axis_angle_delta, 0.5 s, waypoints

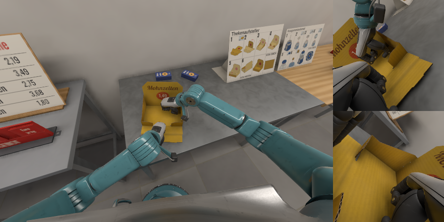R 531 -62 -1, 14 -1 -99, 54 84 7, 5, tips 13 21 105, 21 42 63, 5 40 64. L 380 -9 7, 7 -2 -100, -96 28 -7, 8, tips 17 -18 107, 20 -42 64, 6 -40 64. Base. Camera 161 -9 500, 60 -7 -80, -12 -99 0

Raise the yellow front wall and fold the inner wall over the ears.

right position: -0.2 -0.1 -1.3; rotation: 0.79 0.49 -0.37 0.5; gripper: 0.6; thumb: 0.3 -0.2 0.1; index: 0.0 0.0 0.0; middle: 0.0 0.0 0.0
left position: 1.1 -0.1 2.4; rotation: -0.27 -0.96 -0.01 9.9; gripper: 0.6; thumb: -0.1 -0.1 0.0; index: 0.0 0.1 0.0; middle: 0.0 0.0 0.0
base: 0.0 0.0 0.0
